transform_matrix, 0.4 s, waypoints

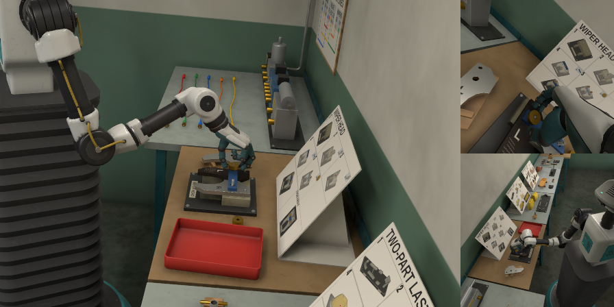R 481 -316 81, 0 1 -100, 94 -33 0, 37, tips 15 21 124, 24 73 125, 6 73 125, -10 39 65, -21 39 58. Base. Camera -193 -1529 764, 43 80 -42, 89 -44 9
matrix: 0.335 0.942 0.002 0.481 0.942 -0.335 0.010 -0.316 0.010 -0.002 -1.000 0.081; gripper: 0.037; thumb: 0.015 0.021 0.124; index: 0.024 0.073 0.125; middle: 0.006 0.073 0.125; ring: -0.010 0.039 0.065; little: -0.021 0.039 0.058
base: 0.000 0.000 0.000

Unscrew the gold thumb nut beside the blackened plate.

matrix: 0.953 0.302 -0.005 0.481 0.302 -0.953 0.010 -0.315 -0.002 -0.011 -1.000 0.079; gripper: 0.033; thumb: 0.015 0.026 0.124; index: 0.024 0.068 0.125; middle: 0.006 0.067 0.125; ring: -0.010 0.040 0.066
